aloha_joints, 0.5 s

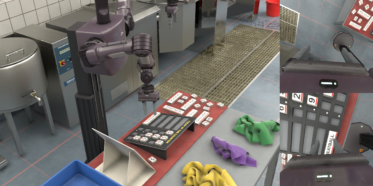R joints 110 6 -131 123 -65 -5 112, 340 -117 91, 15 -28 -95, -99 1 -16, 46. L joints 20 142 -15 115 -77 48 105, 311 460 403, 0 0 -100, 0 -100 0, 110. Torso joints 786. Base. Camera 852 -1497 1145, -32 78 -53, 94 35 -6
[0.348, 2.474, -0.256, 2.012, -1.341, 0.842, 1.829, 1.00, 1.915, 0.097, -2.288, 2.146, -1.142, -0.095, 1.961, 0.42, 0.786, 0.000, 0.000, 0.000]

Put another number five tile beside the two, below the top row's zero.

[0.348, 2.472, -0.261, 2.010, -1.341, 0.839, 1.825, 1.00, 1.976, 0.702, -2.282, 2.324, -1.199, -0.219, 0.935, 0.42, 0.786, 0.000, 0.000, 0.000]
